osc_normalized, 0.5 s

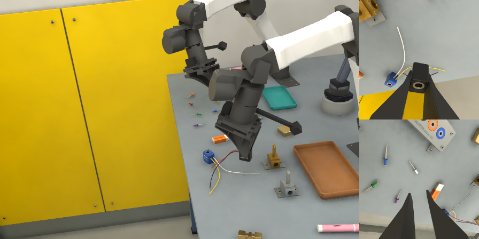R 391 -98 967, -14 40 -90, -64 66 39, 22. L 427 267 953, 21 -19 -96, 66 75 0, 22. Camera 773 1131 1607, -17 -84 -51, -97 25 -8

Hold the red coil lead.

[-0.050, 0.767, -0.222, 0.470, -0.058, 0.651, 0.42, -0.421, -0.213, 0.255, 0.006, -0.005, -0.439, 0.70]
